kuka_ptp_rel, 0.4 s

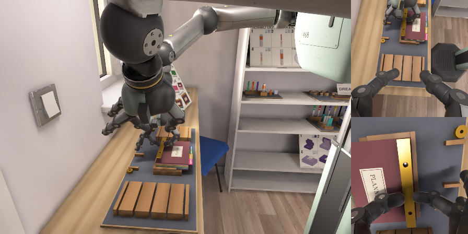R joints 87 8 -112 73 -64 5 157, 570 -14 68, 0 8 -100, 100 -2 0, 10, tips 0 -16 129, 23 82 142, 0 12 131, -23 83 143. L joints 78 59 -71 94 -79 23 128, 543 232 262, -1 -57 -82, -100 1 0, 31, tips 0 25 145, 23 -102 129, 0 -24 147, -23 -103 129. Torso joints 861. Base. Camera 473 642 455, 7 -92 -38, -100 -7 0

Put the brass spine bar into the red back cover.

R: PTP_REL {A1 -0.93, A2 -0.15, A3 -0.26, A4 -0.63, A5 0.63, A6 -0.50, A7 -0.41}
R: GRIP(0.0)
L: PTP_REL {A1 0.01, A2 -0.02, A3 0.03, A4 0.13, A5 0.01, A6 -0.06, A7 0.14}
